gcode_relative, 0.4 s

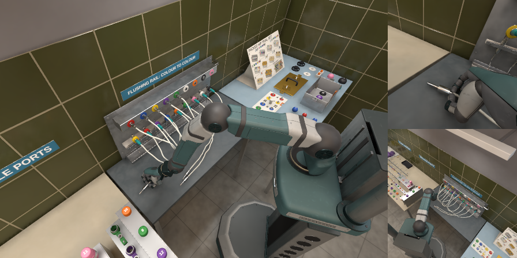R 682 114 -5, 15 40 -91, 92 -38 -2, 0, tips 18 39 105, 19 54 106, 7 44 66. Base. Camera 335 516 983, 18 -63 -75, -96 -28 1

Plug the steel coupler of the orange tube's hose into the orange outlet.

G91 G1 X0.9 Y0.3 Z23.1
M100 (thumb) -0.2 -4.1 3.8
M100 (index) -0.2 2.9 4.0
M100 (middle) 0.0 0.1 -4.2
